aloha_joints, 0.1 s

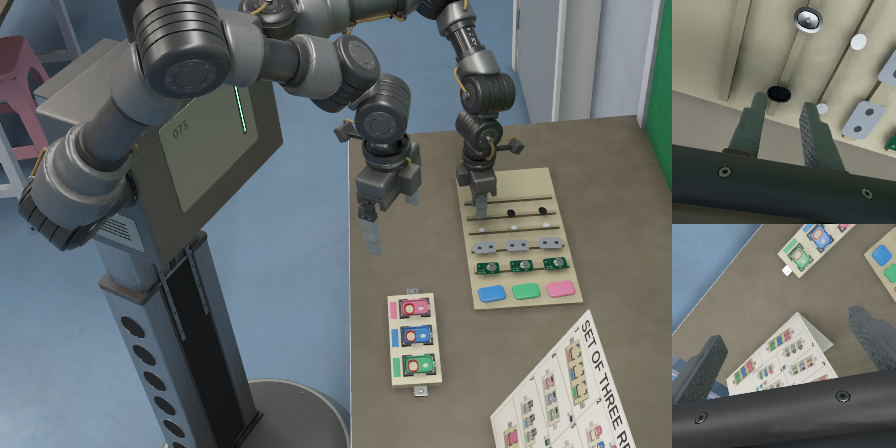R joints 143 -8 -131 102 -32 42 -157, 456 9 421, 0 0 -100, 0 100 0, 110. L joints 76 65 -114 104 -54 -14 -16, 388 462 49, 0 0 -100, 62 -78 0, 31. Torso joints 843. Camera 986 -834 1349, -44 59 -68, 85 52 -11
[1.323, 1.133, -1.997, 1.814, -0.951, -0.246, -0.278, 0.28, 2.491, -0.138, -2.284, 1.774, -0.551, 0.741, -2.744, 1.00, 0.843]

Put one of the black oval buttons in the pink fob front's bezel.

[1.317, 1.139, -1.998, 1.800, -0.943, -0.242, -0.297, 0.28, 2.491, -0.138, -2.284, 1.774, -0.552, 0.742, -2.744, 1.00, 0.843]
